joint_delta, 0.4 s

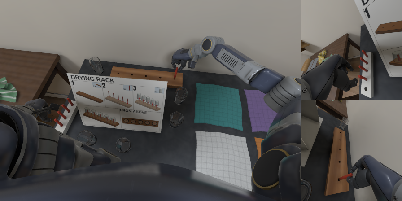R joints 31 67 -90 61 91 -47 -38, 592 -89 128, 0 -1 -100, 50 87 0, 1, tips 15 34 125, 16 57 125, 6 44 66, -10 42 59, -21 40 53. L joints 104 -5 -35 121 13 -85 -39, 251 478 151, -11 11 -99, -86 -51 4, 14, tips 15 -27 124, 15 -68 126, 6 -44 74, -10 -40 66, -21 -39 60. Torso joints 686. Base. Head 6 64. Camera 95 6 726, 43 4 -90, 10 -99 0

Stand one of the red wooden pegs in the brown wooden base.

R502496501499499500496499t501506498i500495499m500500500r500500500l500500500 L500500500500500500500499t500501500i500499500m500500499r500500500l500500500 B500500500 E500500
